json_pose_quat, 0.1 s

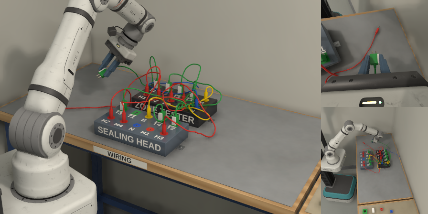R 528 301 140, -46 38 -80, 11 92 37, 24. Base. Camera -534 -1001 805, 65 63 -43, 70 -71 2
{"arm": {"position": [0.528, 0.301, 0.140], "rotation": [0.244, -0.010, -0.950, -0.196], "gripper": 0.024}, "base": [0.000, 0.000, 0.000]}

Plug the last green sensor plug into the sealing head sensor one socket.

{"arm": {"rotation": [0.197, 0.190, -0.930, -0.244], "gripper": 0.000}}
